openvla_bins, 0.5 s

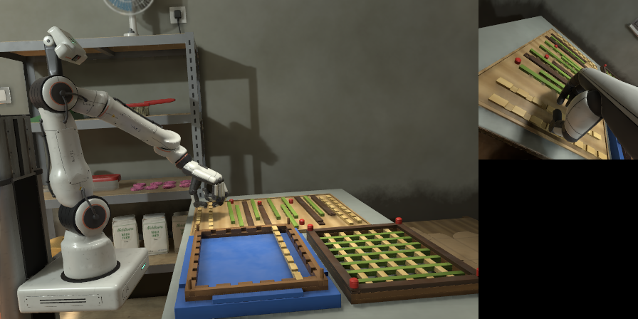R -106 183 1414, 7 99 14, 100 -8 4, 5, tips 24 46 153, 26 83 156, 9 61 104, -14 57 92, -30 56 84. Base. Camera 1171, -6 -99 -14

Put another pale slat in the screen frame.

128 135 130 126 126 129 9 128 129 129 127 130 128 128 128 129 128 128 129 128 128 129 128 128 128
